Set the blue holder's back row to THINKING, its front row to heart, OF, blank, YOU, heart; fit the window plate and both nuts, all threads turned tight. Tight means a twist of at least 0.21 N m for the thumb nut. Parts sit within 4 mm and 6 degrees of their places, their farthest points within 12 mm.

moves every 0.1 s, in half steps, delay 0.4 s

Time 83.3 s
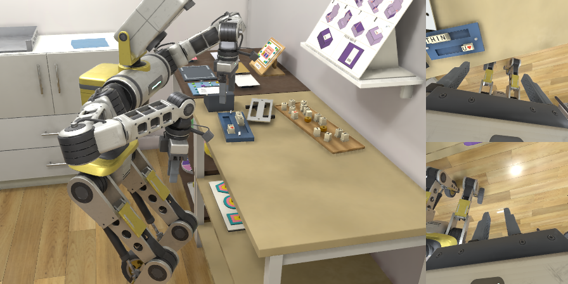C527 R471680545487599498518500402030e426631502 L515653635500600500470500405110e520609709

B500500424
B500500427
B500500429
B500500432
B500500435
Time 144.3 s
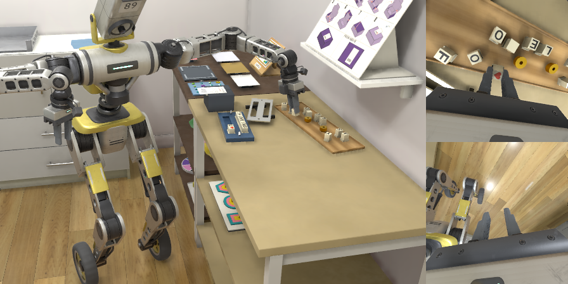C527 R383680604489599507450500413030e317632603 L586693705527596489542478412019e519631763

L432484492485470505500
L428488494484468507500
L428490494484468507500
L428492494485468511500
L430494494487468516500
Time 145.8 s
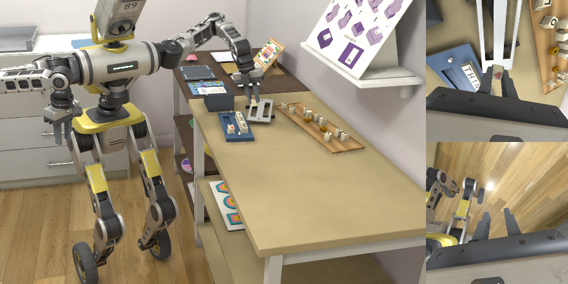C527 R383680604489599507450500413030e317632603 L543683701523597490591475468019e506623774

L442510494504472513500
L448510496503474507500
L460512496501478504500
L472512496500484502500
L482510498500492500500
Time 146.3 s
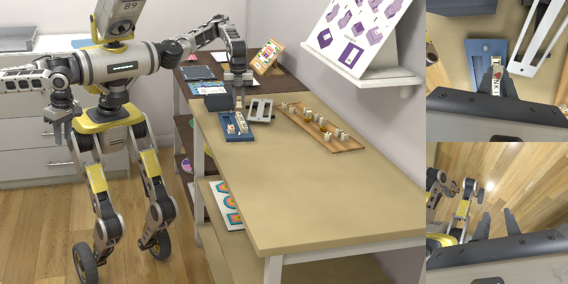C527 R383680604489599507450500413030e317632603 L527684699503600499600497493019e511624770

L490508500500496500500
L496506499
hold
hold
hold
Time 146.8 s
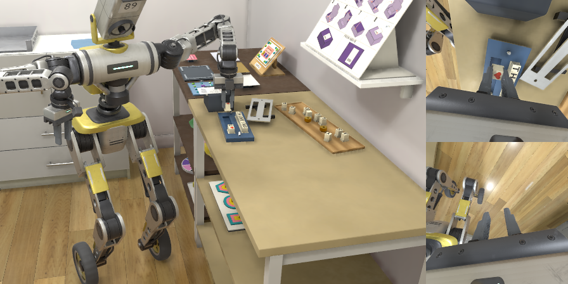C527 R383680604489599507450500413030e317632603 L517687698500600500599500511019e511624770

L498514500500498500500
L498530500
L500532502
L500526502
L499520504
L500516502
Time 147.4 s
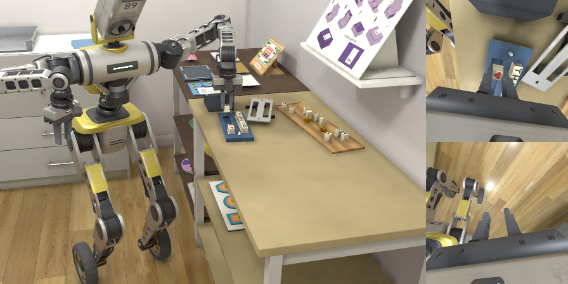C527 R383680604489599507450500413030e317632603 L517689698500600500599500512019e511624769

L500512502
L500508502
L500504502
hold
hold
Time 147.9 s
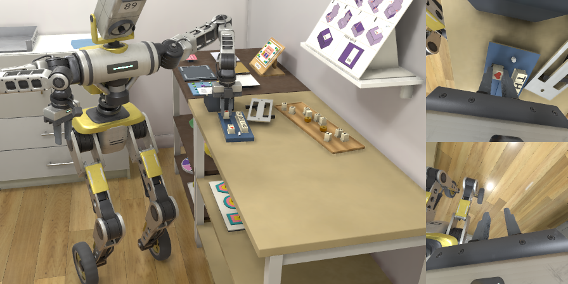C527 R383680604489599507450500413030e317632603 L517696699500600500599500512019e512624769

L500500500500500500511
hold
hold
hold
hold
hold
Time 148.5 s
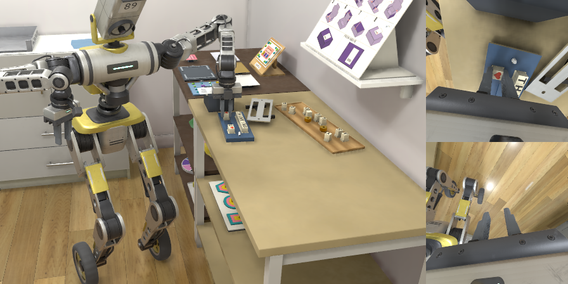C527 R383680604489599507450500413030e317632603 L517697699500600500599500512020e512624769

L500482500e497508505
L506462501500502500500e492506511
L531458508498510498500e484492511
L558466514499516496500e483490513
L578474520496520487500e478490516
L587480522492524478500e471488521
L583486523491522472500e467486522
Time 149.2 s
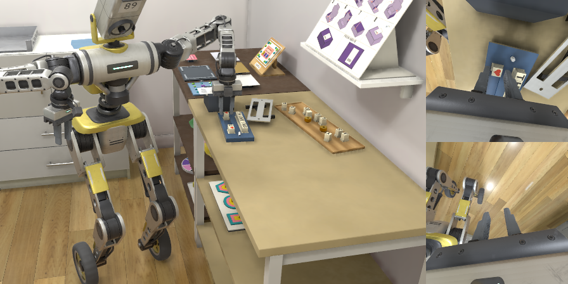C527 R383680604489599507450500413030e317632603 L517693699500600500599500512030e511624770

L575490521490520467500e463486523
L572492518490520467500e465492522
L574492519492520468500e469496520
L581494522496520469500e479500514
L589496524498522471500
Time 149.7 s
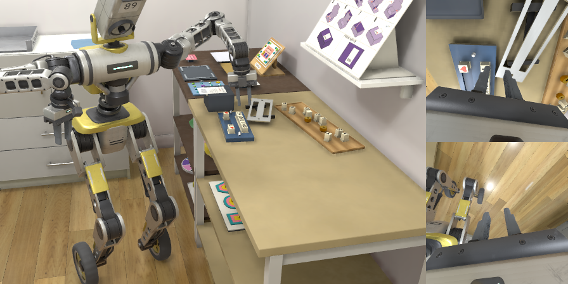C527 R383680604489599507450500413030e317632603 L537686704514599494599485493030e504621775

L599500526502524478500
L603504527509524487500
L591508522512522492500
L576510519509520496500
L558512516507514497500
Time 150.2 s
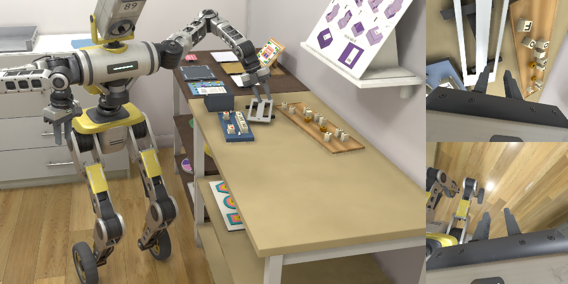C527 R383680604489599507450500413030e317632603 L559685710540590483587457476030e498620779

L541512510505510497500
L524512505
L512508502502502498500
L506504501
hold
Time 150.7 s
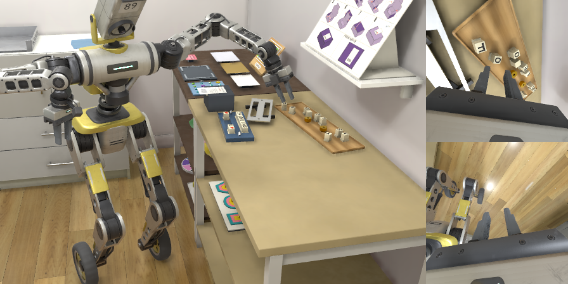C527 R383680604489599507450500413030e317632603 L581687716543588482577453457030e506624774

hold
hold
L500510500504502509500
L500518500509504518500
L502524498511502525500
L502524500513500529500
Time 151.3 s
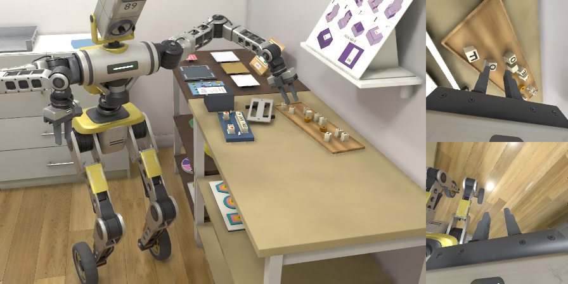C527 R383680604489599507450500413030e317632603 L585689717544588482576453454030e508625773

L500522500514500531500
L500516500514500531500
L500512500513500529500
L500510500511500527500
L498510500509500518500
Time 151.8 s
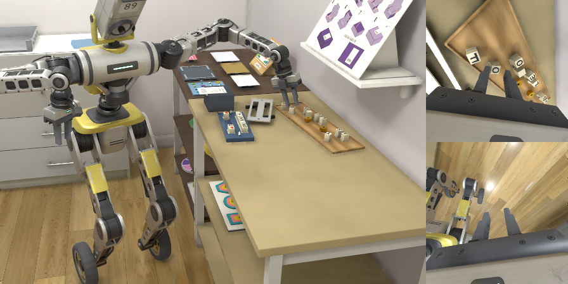C527 R383680604489599507450500413030e317632603 L585693717527596489582471450030e514628767

L498512500504500511500
L500508500
L500504500502500500500
L500500500
hold
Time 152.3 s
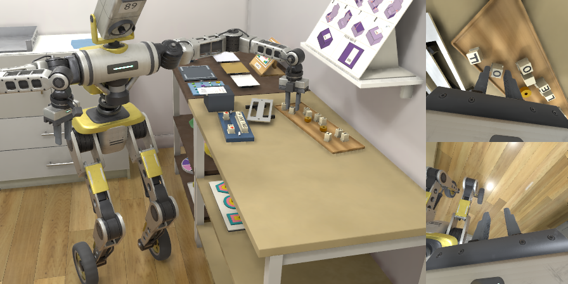C527 R383680604489599507450500413030e317632603 L585697717502600499585498448030e524637757

hold
hold
L500500500500500500480
hold
hold
hold
